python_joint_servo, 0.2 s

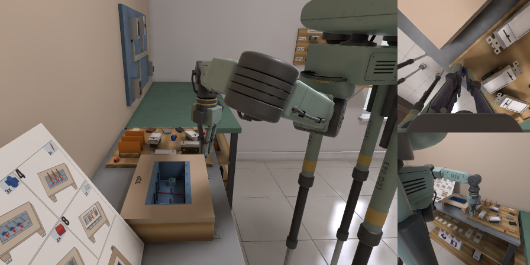R joints -40 108 80 137 71 84 45, 497 -169 53, 0 0 -100, 61 -79 0, 9. Torso joints 593. Base. Camera 700 553 405, -23 -90 -37, -97 23 2
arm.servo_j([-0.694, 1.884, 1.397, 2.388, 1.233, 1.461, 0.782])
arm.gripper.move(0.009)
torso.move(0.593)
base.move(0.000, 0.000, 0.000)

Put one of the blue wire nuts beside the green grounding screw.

arm.servo_j([-0.757, 1.906, 1.297, 2.342, 1.144, 1.527, 0.488])
arm.gripper.move(0.007)
torso.move(0.591)
